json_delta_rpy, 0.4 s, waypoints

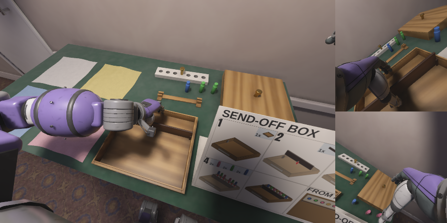R 447 -208 1169, 0 0 -100, 100 0 0, 96, tips 15 -12 123, 21 106 124, 4 106 125, -13 107 122. L 396 152 847, 5 -4 -100, -99 10 -5, 81, tips 15 -1 124, 23 -97 126, 6 -98 125, -10 -40 66. Base. Head 18 55. Camera 158 22 1292, 54 18 -82, 31 -95 0

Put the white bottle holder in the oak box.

{"right": {"position": {"x": 0.0, "y": -0.1, "z": 0.0}}, "left": {"position": {"x": 31.3, "y": -1.7, "z": 44.3}, "rotation": {"roll": 0.5, "pitch": 0.4, "yaw": 0.9}, "grip": 0.53, "thumb": {"thumb_x": 0.0, "thumb_y": -13.5, "thumb_z": 0.0}, "index": {"index_x": 0.0, "index_y": 19.3, "index_z": -0.3}, "middle": {"middle_x": 0.0, "middle_y": 19.7, "middle_z": -0.1}, "ring": {"ring_x": 0.0, "ring_y": 0.0, "ring_z": -0.1}}, "base": {"forward": 0.1, "left": 0.0, "turn_left": 0.0}}
